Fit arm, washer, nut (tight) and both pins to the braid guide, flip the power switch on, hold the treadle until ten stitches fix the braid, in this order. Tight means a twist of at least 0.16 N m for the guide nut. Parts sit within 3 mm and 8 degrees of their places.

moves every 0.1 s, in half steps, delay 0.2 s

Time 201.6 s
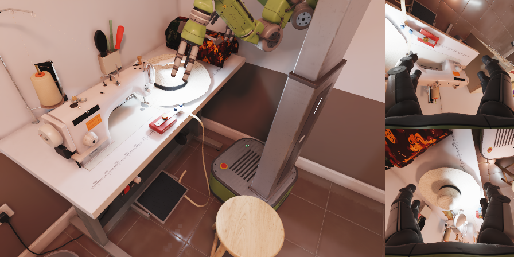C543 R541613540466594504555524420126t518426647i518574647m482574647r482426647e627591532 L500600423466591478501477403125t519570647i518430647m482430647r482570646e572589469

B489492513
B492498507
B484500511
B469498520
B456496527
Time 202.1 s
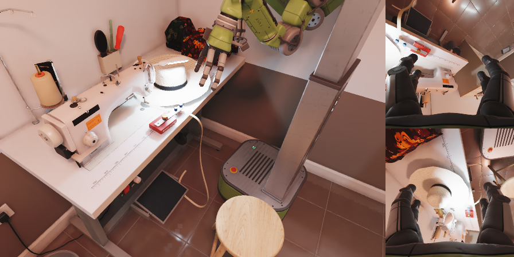C543 R547614534466594501561523424126t518426647i518574647m482574647r482426647e636591530 L515601414468591475508476403125t519570647i518430647m482430647r482570646e587589462

B448494531
B447494533
B452494530
B462496524
B475497517
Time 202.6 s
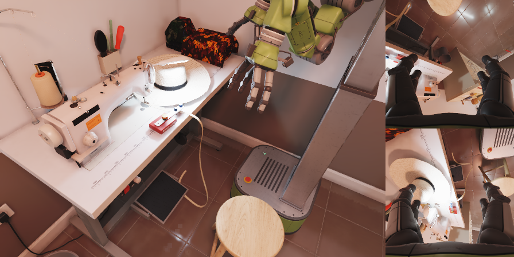C543 R565613510465594498569524432126t518426647i518574647m482574647r482426647e651591519 L546600386470591472519477404125t519570647i518430647m482430647r482570646e608589447

B489499508
hold
hold
hold
hold
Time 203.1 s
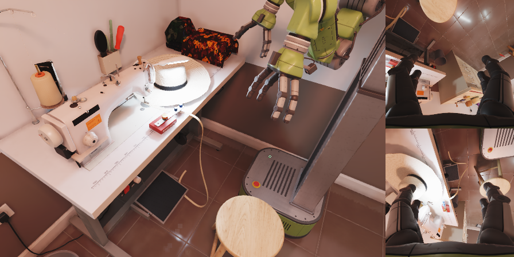C543 R569614503466594496572523434126t518426647i518574647m482574647r482426647e658591513 L555601380472591471522477405125t519570647i518430647m482430647r482570646e620589439

hold
hold
hold
hold
hold
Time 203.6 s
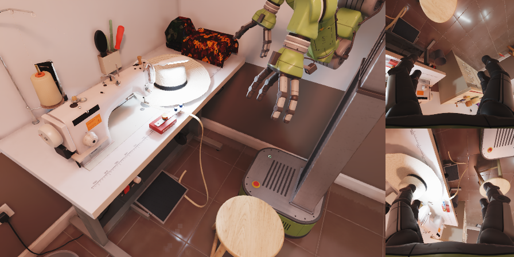C543 R570614503466594496572523434126t518426647i518574647m482574647r482426647e658591513 L556601379472591471523477405125t519570647i518430647m482430647r482570646e620589439

Lt500496502i500502501m500502501r500498501
Lt500471509i500511505m500510505r500487506
Lt500440508i500531509m500533509r500468510
Lt500417495i500551508m500547509r500447508
Lt500413473i500549504m500550505r500452504
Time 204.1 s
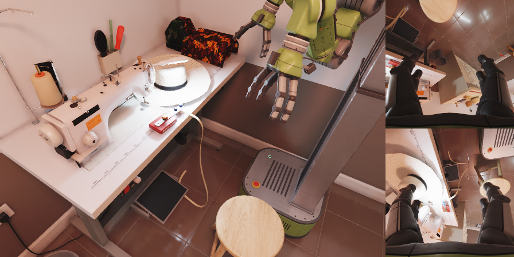C543 R569614503466594496572523434126t518426647i518574647m482574647r482426647e658591513 L556601380472591471523477405105t519555653i518434649m482434649r482565649e620589439

Lt500444475i500532501m500536500r500470501
Lm500519499
Lt499488492i500519498m500504499r500492499
Lt497496496i500528491m500503494r500490493
Lt488509500i500528476m500506478r500491477
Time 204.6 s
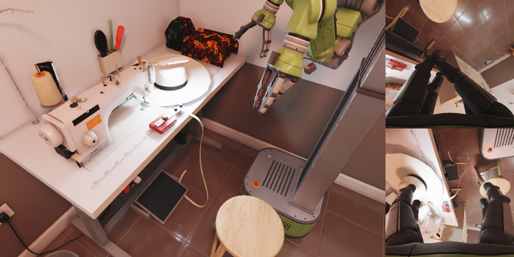C543 R569614503466594496572523434126t518426647i518574647m482574647r482426647e658591513 L556601380472591471523477405000t519476643i518467658m482488656r482516657e620589439

Lt486519502i500521459m500504461r500498460
Lt486519501i500516457m500497459r500505462
Lt494513501m500499472
Lt495508500i500497486m500497490r500504487
Li500496495m500497497
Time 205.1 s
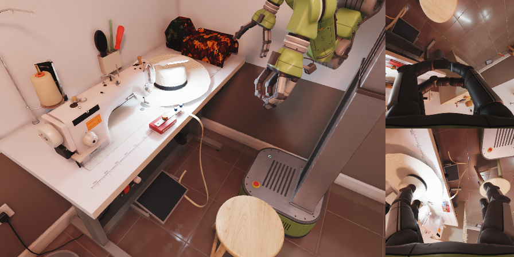C543 R569614503466594496572523434126t518426647i518574647m482574647r482426647e658591513 L556601380472591471523477405000t503496646i518492618m482492617r482507616e620589439

Li500498497m500497497r500502497
Lt499502501
L501500496498500499500t500499500
L502504488493502496500
L503506478489504495500t501498500i500501500
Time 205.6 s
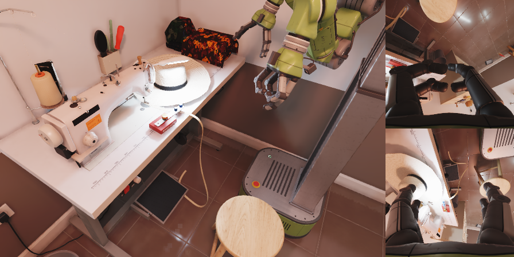C543 R569614503466594496572523434126t518426647i518574647m482574647r482426647e658591513 L556601379472591471523477405000t500502646i518488609m482489609r482511609e620589439

L502506467484506491500
L502508459479508487500
L501510450475510486500e497504495
L497506443469512484500e495504494
L494504438464514481500e496506493
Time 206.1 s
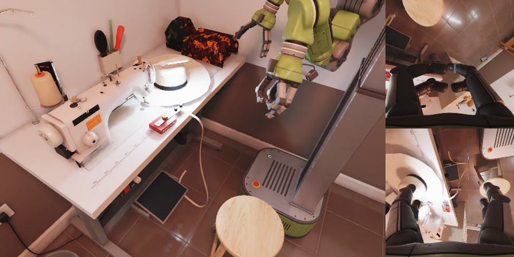C543 R569614503466594496572523434126t518426647i518574647m482574647r482426647e658591513 L556603371478589459515462409000t500500646i518489609m482489608r482511609e619590438

L489500432459518477500e496508493
L484492428455520476500e496508493
L477486426451524475500
L468478425448528472500
L458470431445530468500
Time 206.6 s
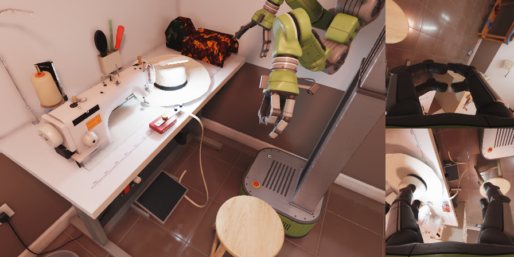C543 R569614503466594496572523434126t518426647i518574647m482574647r482426647e658591513 L553602352486573433490432428000t500500646i518489609m482489608r482511609e617592435

L448460436440532465500
L435456447438536462500
L420454461436540462500e485508489
L406454478435544459500e486504490
L394458497435546459500
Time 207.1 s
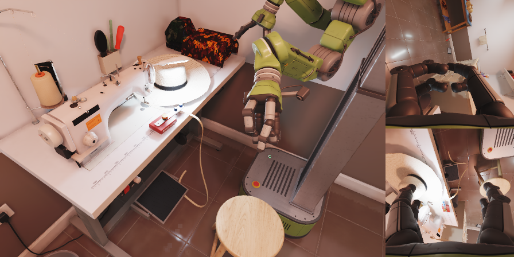C543 R569614503466594496572523434126t518426647i518574647m482574647r482426647e658591513 L538592334479536409450416479000t501500647i518489609m482489608r482511609e612596432

L385464515435548459500
L380470530434550457500
L382476543431548454500
L390482550425546450500
L401488551419542444500
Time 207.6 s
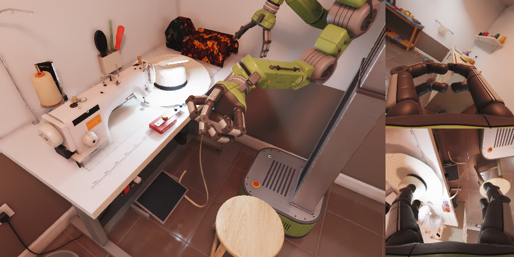C543 R569614503466594496572523434126t518426647i518574647m482574647r482426647e658591513 L507581336447496415427451548000t501500647i518489609m482489608r482511609e607597428

L411498550413538442500
L422514549413536442500
L430530550415534444500
Re500502500 L440544551418534448500e475502478
L450556547422534449500
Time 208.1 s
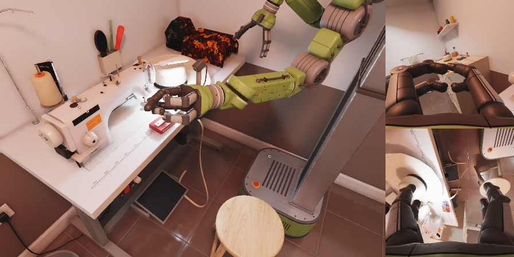C543 R569614503466594496572523434126t518426647i518574647m482574647r482426647e658591513 L481581350415481451447539576000t501500647i518489609m482489608r482511609e600599423

L463564545427534452500
L475572540434534457500
L485572535441532461500
L493570529448530465500
L499566525455530469500
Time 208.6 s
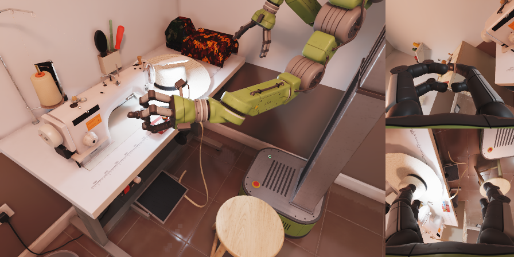C543 R569614503466594496572523434126t518426647i518574647m482574647r482426647e658591513 L469599363401500487496593537000t501500647i518489609m482489608r482511609e594599418

L505560518462528474500
L510550514469522478500
L511540512474518482500
L510530509481516486500
L509520505486512490500
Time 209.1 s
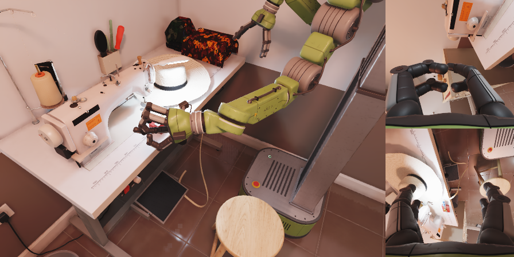C543 R569614503466594496572523434126t518426647i518574647m482574647r482426647e658591513 L469616369403524506524597498000t501500647i518489609m482489608r482511609e590598414

L506512502494506494500
hold
hold
hold
hold
L504496501
